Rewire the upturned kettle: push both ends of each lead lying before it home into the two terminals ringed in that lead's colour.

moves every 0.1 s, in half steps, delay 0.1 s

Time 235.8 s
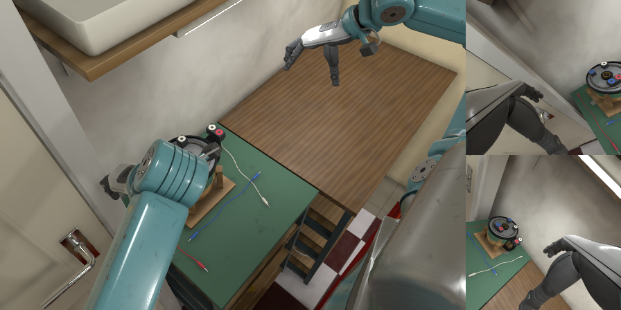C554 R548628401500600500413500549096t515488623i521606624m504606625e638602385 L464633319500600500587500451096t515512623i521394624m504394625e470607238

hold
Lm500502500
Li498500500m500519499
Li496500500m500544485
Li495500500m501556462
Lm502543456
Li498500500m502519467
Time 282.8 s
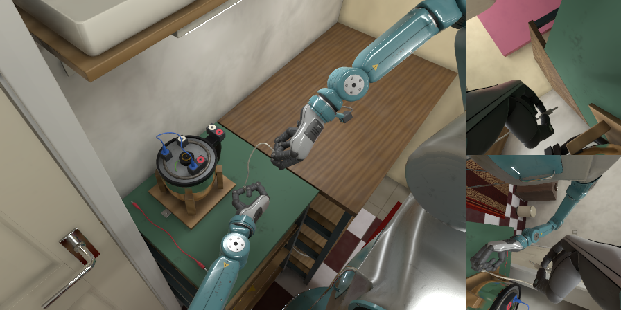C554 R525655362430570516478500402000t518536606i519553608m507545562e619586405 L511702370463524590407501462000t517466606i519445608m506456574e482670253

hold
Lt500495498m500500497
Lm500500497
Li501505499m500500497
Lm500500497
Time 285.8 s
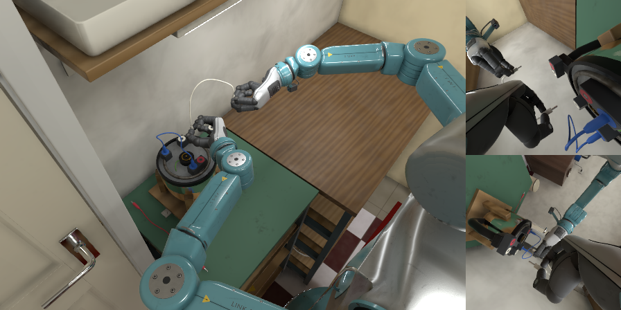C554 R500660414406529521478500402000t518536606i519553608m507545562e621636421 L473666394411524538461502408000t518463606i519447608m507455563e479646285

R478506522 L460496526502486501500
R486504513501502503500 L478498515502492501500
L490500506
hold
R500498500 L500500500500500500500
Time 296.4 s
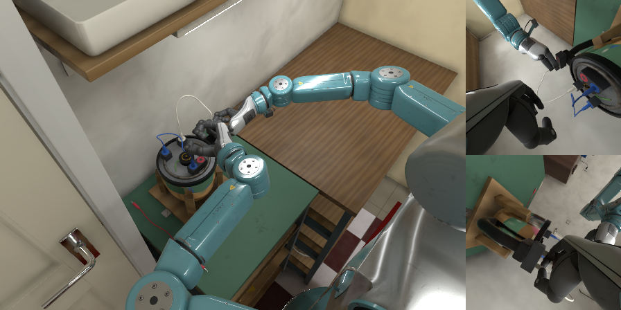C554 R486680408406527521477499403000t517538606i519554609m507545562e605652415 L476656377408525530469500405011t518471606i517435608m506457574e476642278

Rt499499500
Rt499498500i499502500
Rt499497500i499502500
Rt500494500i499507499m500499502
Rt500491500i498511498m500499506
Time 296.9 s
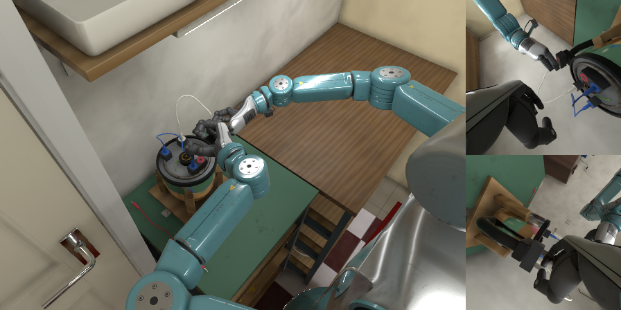C554 R486679408406526521477499403000t517536606i519556609m507545562e605652415 L476656377408524530469500405011t518471606i517435608m506457574e476642278

Rt500494500i498509499m499500507
Rt500498500i499504499m499500506
Rm500500506
Ri500499500m500499505
hold
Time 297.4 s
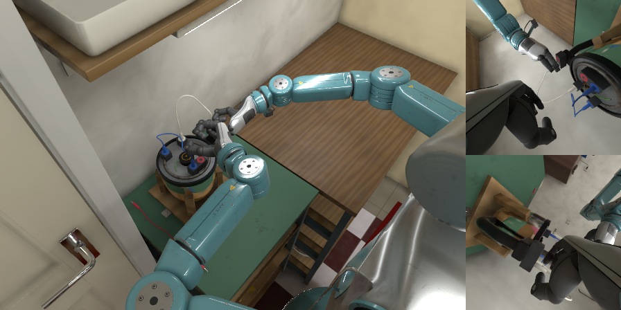C554 R486679408406526521478499403011t517529606i517566607m506544571e605652415 L476656377408525530469500405011t518471606i517435608m506457574e476642278

hold
R511496497i500499500 L500510491497502494500
R523494492t500498500i500501500 L501520482492504486500
R536492481 L501536466487506474500
R543496464 L499552453479508463500
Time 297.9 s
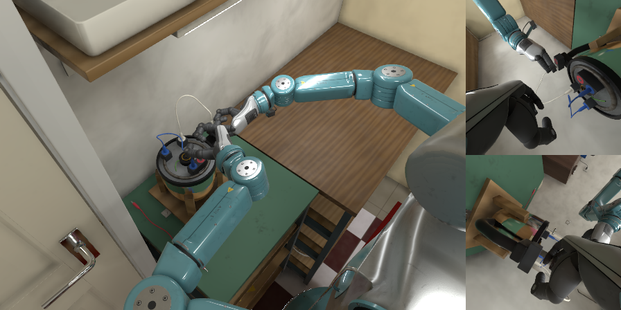C554 R488678408406527521477499403011t517529606i517566608m506543574e607651416 L477658375409530530468498405011t518471606i517435608m506457574e475642276

R535508442500502500500 L499562444474510456500
R524522424502502501500 L498566442473510453500
R517530416502504501500 L498570442474510451500
R516532415 L498570442473512450500
R517530413500502500500 L498570442473512450500e499488449
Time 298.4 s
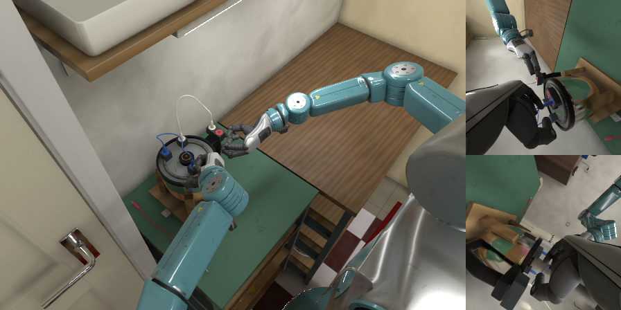C554 R496682392406526524475499403013t517527606i517567608m506543574e615651418 L477676361431567527458492410011t518471606i517435608m506457574e473642260

R517530413500502500500 L498570442473510450500
R516530415500504500500 L495572442473510450500
R516532415 L495572442473510450500
R517532416502502501500 L497574443474510451500
R517532416501502503500 L497574443473510453500
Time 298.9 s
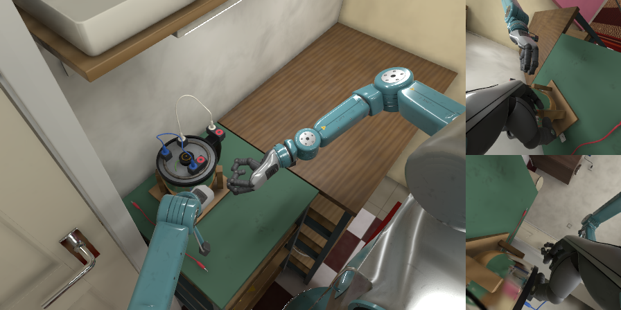C554 R500690369407526527472499404013t517527606i517567608m506543574e610655416 L477696345469595511445492417011t518471606i517435608m506457574e473642250

R514528421501502503500 L498570446473512453500
R512526429500502500500 L500566452476512457500
R512520442500502500500 L499556461479508463500
R509516455500502500500 L500546468484506471500
R506510469e483508486 L501530478490504481500
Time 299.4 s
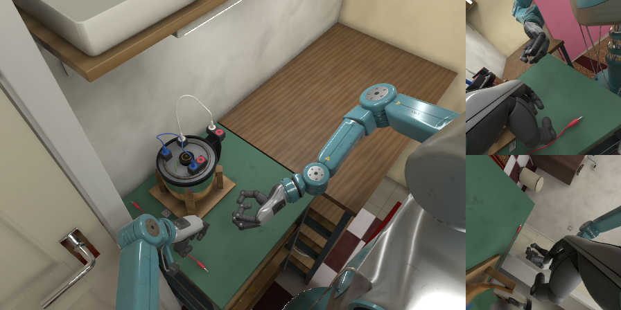C554 R504697350407524529470500405013t517527606i517567608m506543574e603664410 L478714330509599490436498423011t518471606i517435608m506457574e475651252

R504508481 L501518487492504489500
L498508495496502495500
R501502498
L500500500
hold
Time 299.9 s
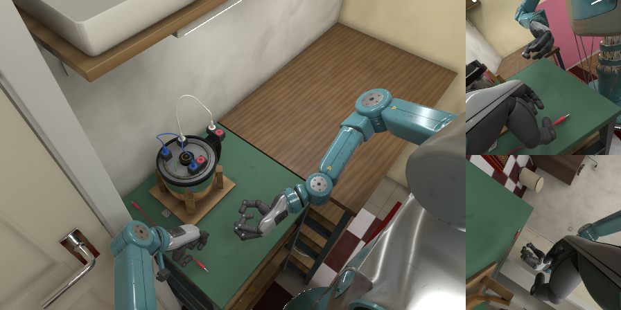C554 R505699345408524529470500405013t517527606i517567608m506543574e601666408 L478718327519597484434500425011t518471606i517435608m506457574e475654255

hold
hold
L501510498
L505524496
L508538493500502500500
L509546491
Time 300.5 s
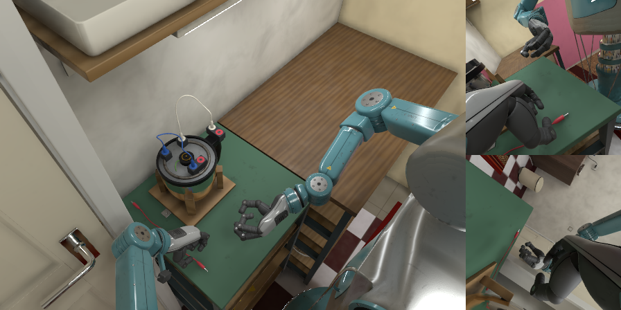C554 R505698345408524529470500405013t517527606i517567608m506543574e600666408 L479720326518597484434500425011t518471606i517435608m506457574e476654255

L509544491
L508538493t500498500i501503500e503510502
L506524497500502500500t500496500i501505500
L504514497t500496500i501505500
Lt500496500i500505500
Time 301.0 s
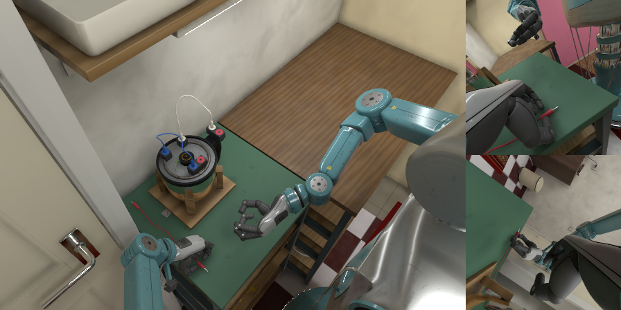C554 R505698345408524529470500405013t517527606i517567608m506543574e600666408 L481730325518597484433500426008t518470606i518437608m506457574e477658256

Li500505500
Li500505500
Lt500498500i501505500
Lt500497500i501505500
Lt500497500i501505499
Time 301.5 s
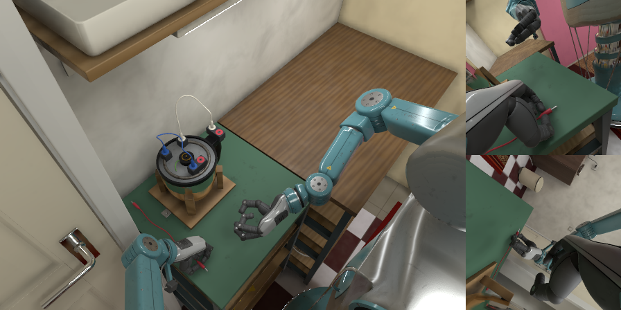C554 R505698345408524529470500405013t517527606i517567608m506543574e600666408 L481731324518597484433500426000t518466606i519444608m506457574e477659256

Lt500497498i500505497
Lt502486491i503514490m500500497
Lt503477483i505521482
L500502500t504475482i506523480m500500497
Lt503477485i505522483m500500497
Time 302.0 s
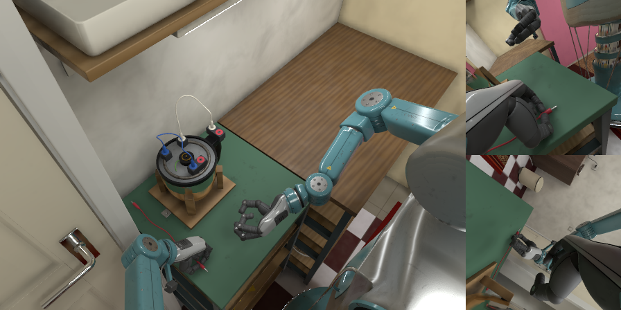C554 R505698345408524529470500405013t517527606i517567608m506543574e600666408 L481731324518597484433500426000t518463605i519446608m506457572e477659255

Lt502481489i504519486m500500497
Lt502482489m500500497
Lt503479486i505521483m500500497
L500498500t503476483i505523480m500500497
L500484500t504475481i506524478m500500497
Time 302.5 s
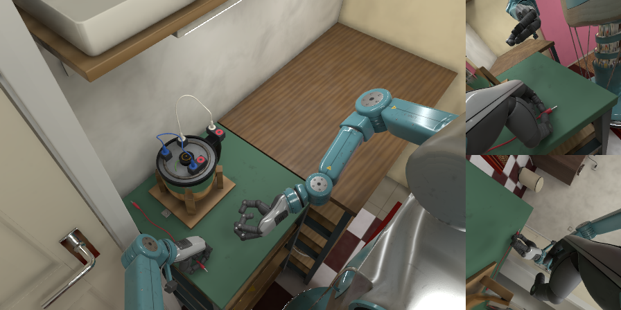C554 R505698345408524529470500405013t517527606i517567608m506543574e600666408 L481731324518597484433500426000t518463605i519446608m506457568e477659255

L502464501503502502500t503477483i505523480m500500497
L503440499512506507500t503480487i505520485m500500497
L505424498518510512500t502484490i504516488m500500497
L505416498523512515500t502488493i503513491m500499497
L505416498527514517500m500499499
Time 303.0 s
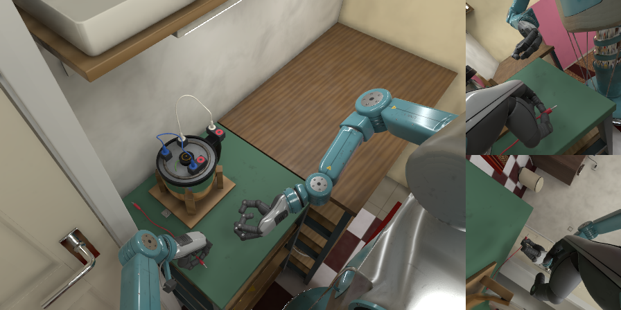C554 R505698345407524529470500405013t517527606i517567608m506543574e600666408 L482720324513599491430502429000t518463606i519447608m506457563e476654249

L505416498529516518500i503512491m500498500e500460450
L506416497529516518500
L506416497528516516500
L506418497528516516500i503513491
L507418499529516518500t501486492i503514490
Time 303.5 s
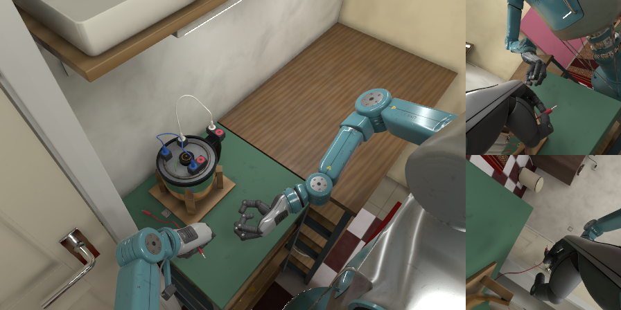C554 R505698345407524529470500405013t517527606i517567608m506543574e600666408 L482697325497599516420507441000t518463606i519447608m506455562e476644236

L509420500529516518500t501488494i503512492
L513422501527516517500
L519424504527516517500t502488493
L523426508529514518500
L528428511529514518500
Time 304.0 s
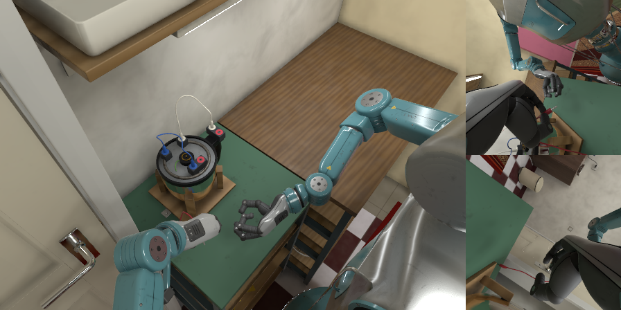C554 R505698345407524529470500405013t517527606i517567608m506543574e600666408 L485676326485590542411506455000t518463606i519447608m506454562e479639228

L533432514527516517500e504482489
L537440516526514515500
L534452517521512512500
L527462513517510510500
L518474508512506507500
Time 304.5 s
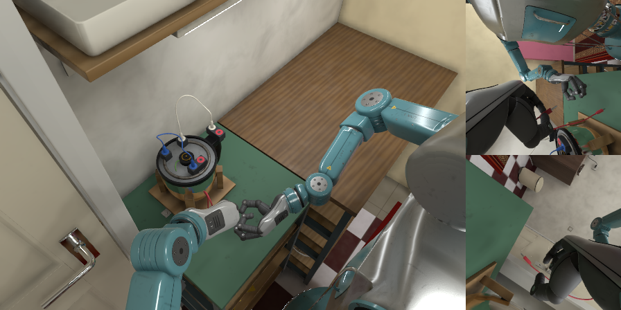C554 R505698345408524529470500405013t517527606i517567608m506543574e600666408 L494658330479574564406502467000t518463606i519447608m506454562e480636225

L511486504507504504500
hold
hold
hold
hold
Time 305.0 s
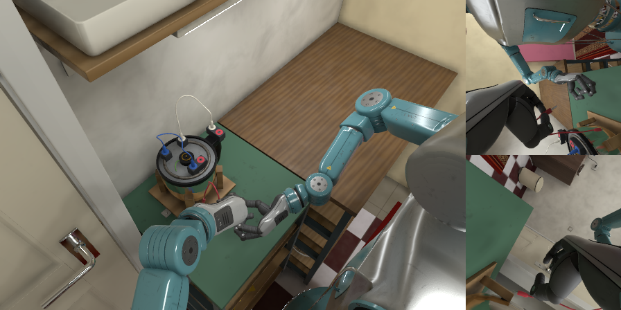C554 R505698345408524529470500405013t517527606i517567608m506543574e600666408 L496654332479569569404500471000t518463606i519447608m506454562e480635225

hold
hold
hold
hold
hold
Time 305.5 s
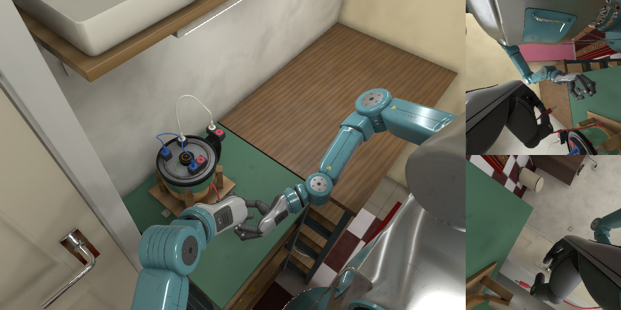C554 R505698345408524529470500405013t517527606i517567608m506543574e600666408 L496655332479569569404500471000t518463606i519447608m506454562e480635225

hold
hold
hold
hold
hold
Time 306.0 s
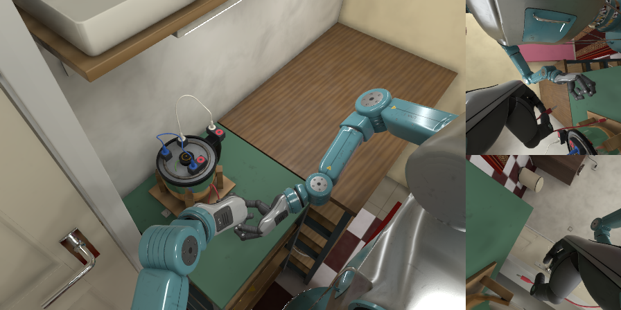C554 R505698345408524529470500405013t517527606i517567608m506543574e600666408 L496655332479569569404500471000t518463606i519447608m506454562e480635225

hold
hold
hold
hold
hold
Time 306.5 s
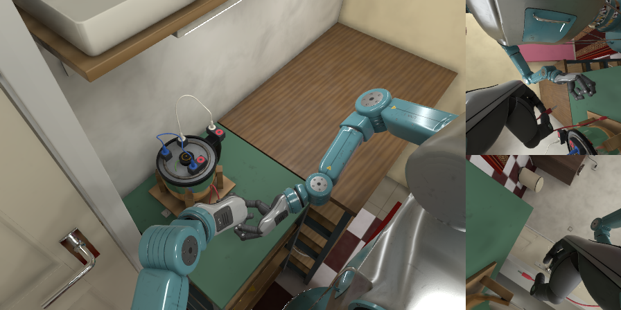C554 R505698345408524529470500405013t517527606i517567608m506543574e600666408 L496655332479569569404500471000t518463606i519447608m506454562e480635225

hold
hold
hold
hold
hold
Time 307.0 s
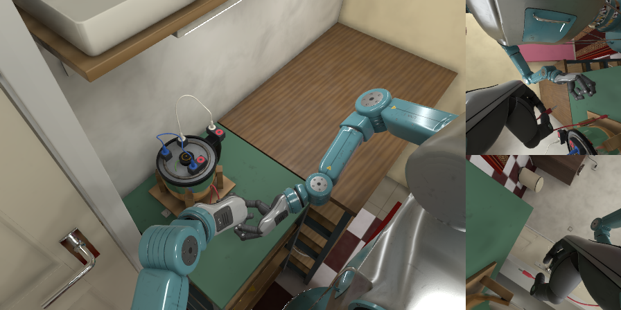C554 R505698345408524529470500405013t517527606i517567608m506543574e600666408 L496655332479569569404500471000t518463606i519447608m506454562e480635225

hold
hold
hold
hold
hold
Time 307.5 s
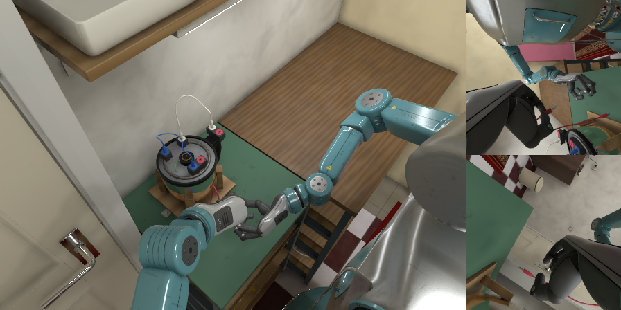C554 R505698345408524529470500405013t517527606i517567608m506543574e600666408 L496655332479569569404500471000t518463606i519447608m506454562e480635225

hold
hold
hold
hold
hold
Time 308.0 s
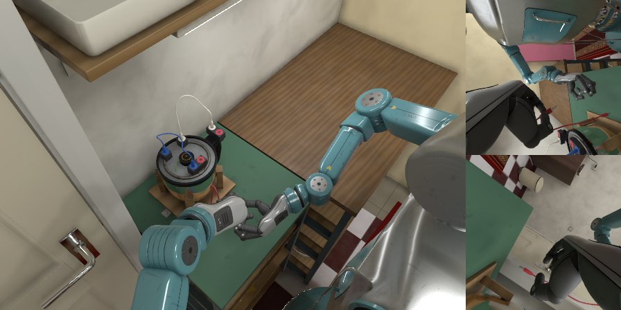C554 R505698345408524529470500405013t517527606i517567608m506543574e600666408 L496655332479569569404500471000t518463606i519447608m506454562e480635225

hold
hold
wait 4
R486504497
R471508495501500503500
R462508495
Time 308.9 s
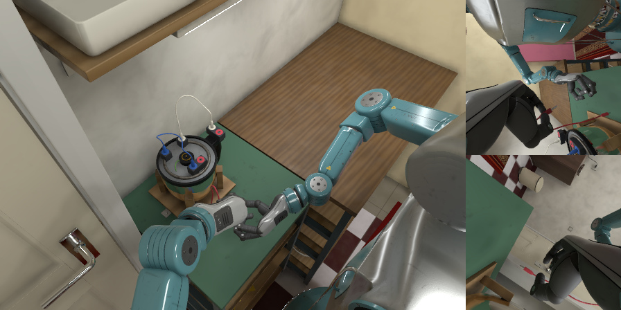C554 R504699345408524529470500405013t517527606i517567608m506543574e600666407 L496655332479569569404500471000t518463606i519447608m506454562e480635225

R462508495
R471506495499500502500
R481506496
R491502500
R496500500
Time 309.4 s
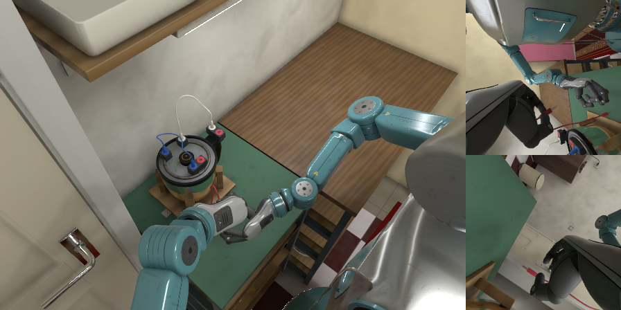C554 R495701344407523529470499405013t517527606i517567608m506543574e595669403 L496655332479569569404500471000t518463606i519447608m506454562e480635225

hold
hold
hold
R491502504i500499500
R480504507t500503499i500497499m500500499
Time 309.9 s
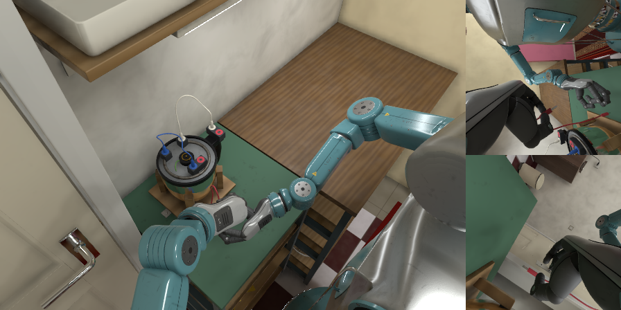C554 R495701344407523529470499405013t517527606i517567608m506543574e595669403 L496655332479569569404500471000t518463606i519447608m506454562e480635225

R473506508t500502500i500498500m500500501
R471506507t500501500m500501500
R477504503t501503500i501497499m500500498
R486504504t501503500i501495500m500501500
Rt500504500m500500501
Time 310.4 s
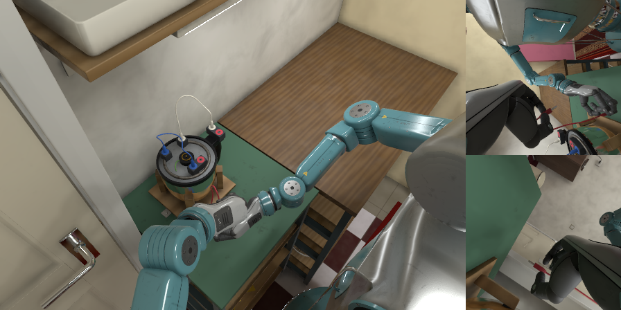C554 R488702345407523529470499405009t517530606i518564607m506544573e592670401 L496655332479569569404500471000t518463606i519447608m506454562e480635225

Ri500496501
Rt500502500i500495500
R500500500t500502500i500495500 Lt501488494i503513491
Rt500503500i500495500
Rt500503500i501495500
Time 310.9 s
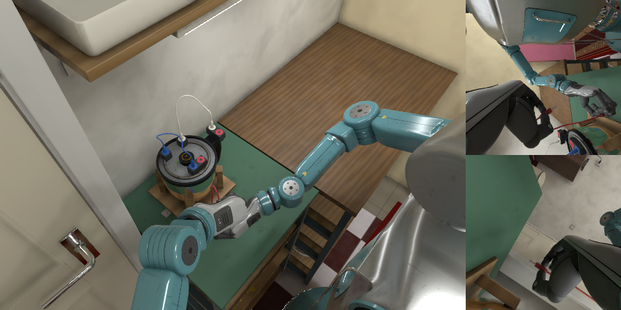C554 R488702346407523529470499405001t518534606i518557608m506544574e592670400 L496655332479569569404500471000t518463606i519447608m506454562e480635225

Rt500499500i500499499
Rt500500499i500498498m500500499
Rt501503498i501497497m500500497
Rt501505498i501496498
Rm500500497
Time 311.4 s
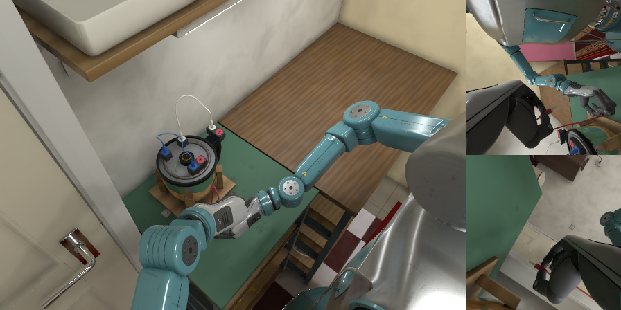C554 R488702346407523529470499405000t518535606i519554607m506544572e592670400 L496655332479569569404500471000t518463606i519447608m506454562e480635225

Rt500505498i500496498m500500497
Ri500495498m500500497
Rm500500497
Rt501507497i501493497m500500497
Rt502512493i502489493m500500497
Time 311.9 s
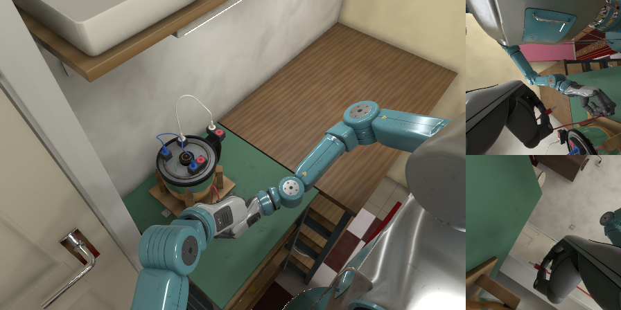C554 R488702346407523529470499405000t517536606i519554608m506544568e592670400 L496655332479569569404500471000t518463606i519447608m506454562e480635225

Rt502515491i503487491m500500497
Rt502516491i503486491m500500497
Rt502515492m500501498
Rm500501498
hold
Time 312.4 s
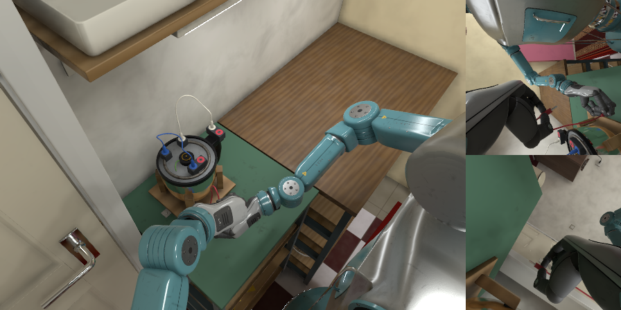C554 R488702346407523529470499405000t518537606i519553608m506544564e592670400 L496655332479569569404500471000t518463606i519447608m506454562e480635225

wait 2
R500484500 L498496508501496503500
R500464500 L494494519504490505500
R499436502 L490490534507482508500
R502412505498498499500e482416531 L488488546510474510500
R506398517498496499500 L486488554514470512500
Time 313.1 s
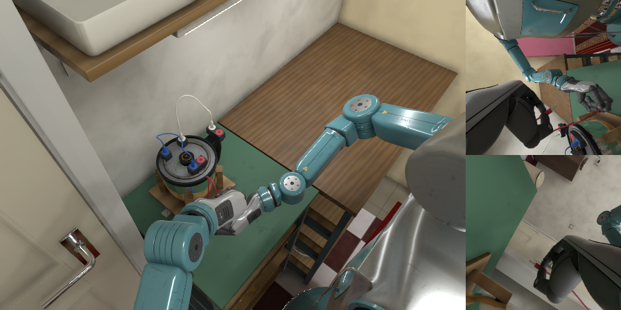C554 R488695346407523529470499405000t518537606i519553608m506545563e590664403 L495653335472567569407498464000t518463606i519447608m506454562e479635227

R511400534 L487492557513468514500t502487493i503514490
R516412553500498500500 L486498558513468514500t502484491i504516487
R524426573500498500500 L486502558515468515500t503481489i505518485
R528448589500496500500 L484508557515468515500t503479487i505520483
R530466599 L485512560513468514500t504477484i506522480
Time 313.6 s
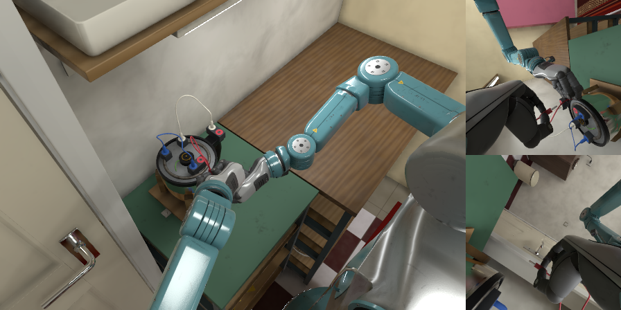C554 R492671356406523527472499404000t518537606i519553608m506545563e595641413 L490651350445554564421493439000t518463606i519447608m506454562e474636240

R532482603497498501500 L482518561513468514500t504475482i506524478
R528488605 L482524561515468515500e497538579
R518490606500498500500 L483530559515468515500
R506486609 L483532559513468514500
R492486605500496500500 L481538558513468514500
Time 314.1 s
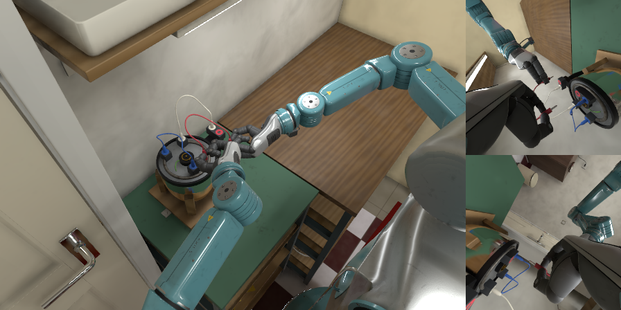C554 R499665383406523524474498403000t518537606i519553608m506545563e615638420 L485655366423538551443494418000t518463606i519447608m506454562e473645260

R478486597 L482542556513470514500
R471488580 L485540547510474510500
R470488561500498500500 L487534536509478509500
R476490539 L492522523505486507500t504476483i506523479
R485494523 L497514514503492504500
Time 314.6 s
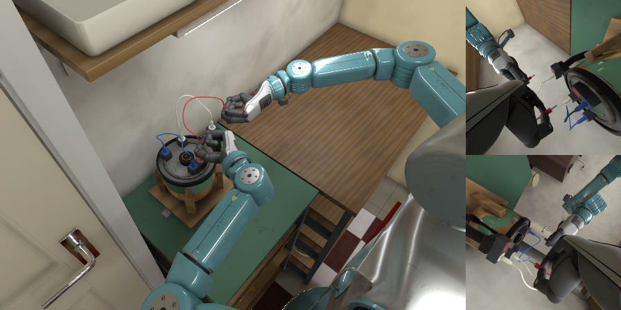C554 R494661407405523522477497403000t518537606i519553608m506545563e615637420 L480664379409525533466499406000t518463606i519447608m506454562e479657279

R492498510 L499506506t503479486i505521482
Lt502483489i504518486m500500498
Lt502487492i504515489
Lt502489494i503513491m500500499
Lt501489494m500500501
